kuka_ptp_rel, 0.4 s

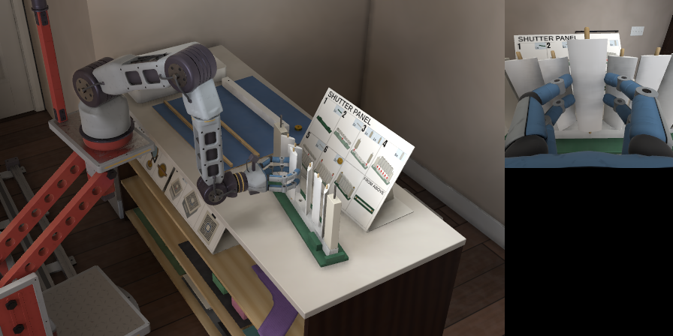R joints 78 61 117 -59 -88 92, 571 -515 170, 95 -32 -1, -32 -95 0, 45, tips 18 -31 146, 18 30 146, -18 30 146, -18 -31 147. Torso joints 494. Base. Camera -586 -1760 1404, 51 63 -58, 78 -63 0

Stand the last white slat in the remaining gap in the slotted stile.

PTP_REL {A1 -1.25, A2 0.25, A3 -1.16, A4 1.22, A5 0.55, A6 0.74}
GRIP(30.0)
